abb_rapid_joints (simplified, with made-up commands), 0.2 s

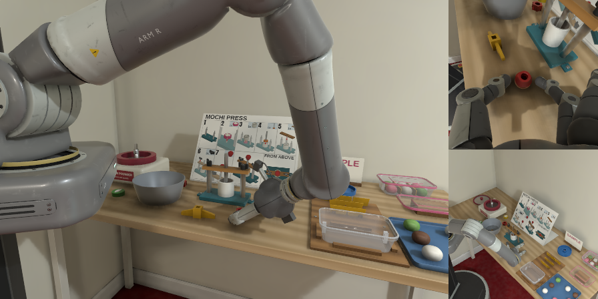R joints 27 60 28 102 4 66 -75, 486 157 25, -37 71 -60, 85 52 8, 48, tips 0 -37 176, 30 125 157, 0 34 178, -30 124 157. Torso joints 780. Base. Camera 252 -490 355, 25 94 -21, 97 -26 1
MoveAbsJ [26.9,59.9,28.2,101.8,4.5,66.2,-74.9], v10, fine, tool0;
g_MoveTo 47.7;
Set_thumb [0.0,-36.8,175.7];
Set_index [30.3,124.5,157.1];
Set_middle [0.0,34.2,177.8];
Set_ring [-30.3,124.3,157.3];
Set_torso [780.2];
Set_base [0.0,0.0,0.0];

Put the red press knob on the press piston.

MoveAbsJ [26.7,60.2,28.2,101.8,4.7,65.6,-74.8], v20, fine, tool0;
g_MoveTo 48.0;
Set_thumb [0.0,-37.3,176.3];
Set_index [30.3,124.8,157.3];
Set_middle [0.0,34.0,177.7];
Set_ring [-30.3,124.7,157.5];
